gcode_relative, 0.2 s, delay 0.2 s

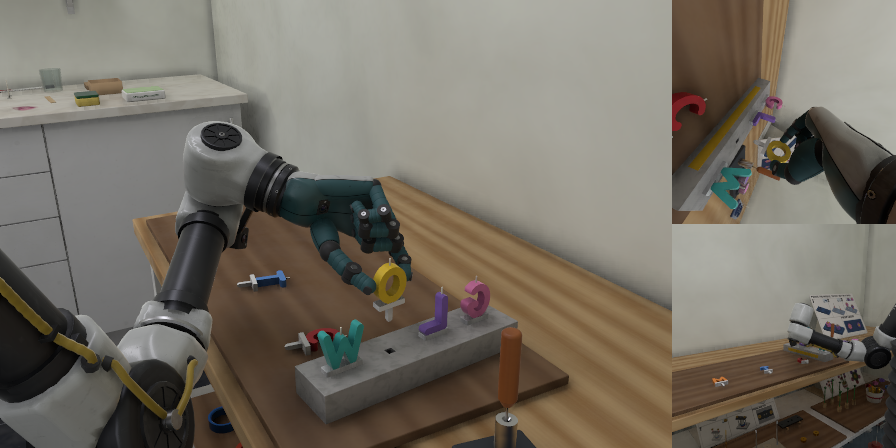R 332 -481 123, -69 -57 -45, 63 -78 1, 19, tips 15 21 124, 15 66 125, 7 45 64, -10 42 57, -21 41 52. Base. Camera -251 -514 399, 93 13 -35, 13 -99 -3

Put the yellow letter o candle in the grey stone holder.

G91 G1 X0.5 Y-0.2 Z-5.1 A-0.1 B0.3 C0.3 S3.5
